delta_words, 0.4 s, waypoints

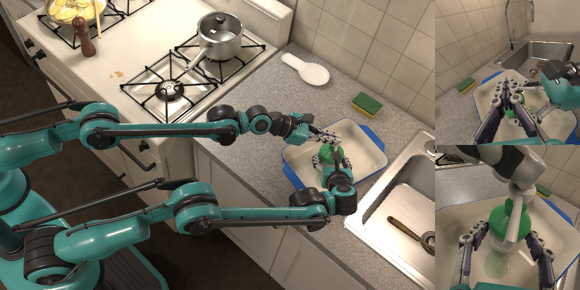R 365 1128 679, 11 54 83, 99 0 -13, 74. L 355 1018 680, 93 37 -1, -1 0 -100, 0. Camera 1192, 0 84 54, 100 0 0

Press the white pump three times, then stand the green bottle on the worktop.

R right 0 tipaway 0 close 6 L right 1 down 8 near 1 tipleft 3
